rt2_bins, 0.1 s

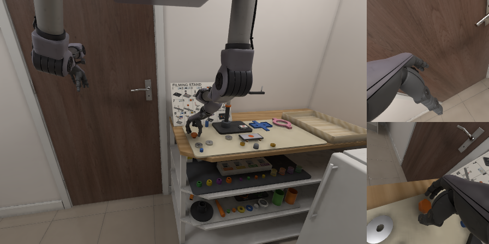R 364 -188 41, -1 0 -100, 78 63 -1, 52, tips 15 14 124, 24 81 126, 5 81 125, -11 40 66, -27 38 60. L 592 424 272, 0 0 -100, -100 0 0, 96, tips 15 12 123, 26 -105 124, 5 -106 125, -16 -106 122, -40 -102 103. Base. Camera -480 37 471, 91 -17 -38, -19 -98 1

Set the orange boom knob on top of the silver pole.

0 128 128 127 128 128 128 117 128 128 128 128 128 128 128 128 128 128 128 128 128 128 128 128 128 128 128 128 128 0 128 128 128 128 128 128 128 128 128 128 128 128 128 128 128 128 128 128
